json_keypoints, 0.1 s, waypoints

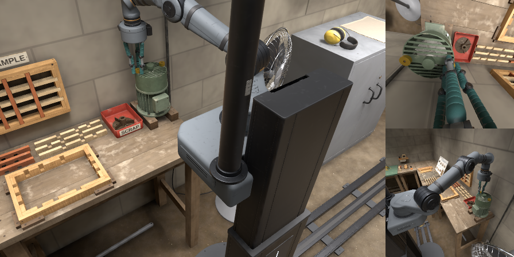R 671 33 258, 1 -1 -100, -77 64 -1, 24. Base. Camera -424 538 915, 63 -45 -64, -58 -81 1
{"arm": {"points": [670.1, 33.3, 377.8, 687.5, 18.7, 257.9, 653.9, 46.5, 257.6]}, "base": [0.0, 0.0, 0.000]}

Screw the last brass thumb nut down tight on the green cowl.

{"arm": {"points": [669.6, 33.6, 378.5, 678.4, 12.8, 258.7, 663.2, 52.9, 258.3]}, "base": [0.0, 0.2, 0.000]}
